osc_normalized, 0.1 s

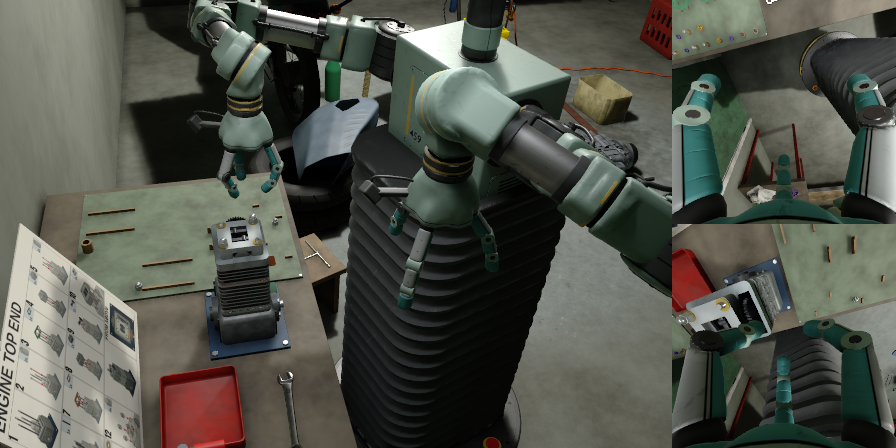R 416 -132 267, 5 2 -100, -91 -41 -5, 51, tips 0 -34 146, 29 17 146, -29 16 147. L 339 302 386, 0 0 -100, 0 -100 0, 142, tips 0 82 147, 71 -41 147, -71 -41 147. Base. Camera 790 778 971, -41 -66 -63, -86 51 3

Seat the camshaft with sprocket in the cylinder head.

[-0.001, -0.001, 0.002, 0.002, 0.007, 0.001, 0.28, 0.000, 0.000, 0.000, 0.000, 0.000, 0.000, 0.000, 0.000, 0.000, 0.000, 0.002, 0.000, 0.000, 0.000, 0.000, -1.00, 0.000, 0.000, 0.000, 0.000, 0.000, 0.000, 0.000, 0.000, 0.000, 0.000, 0.000, 0.000]
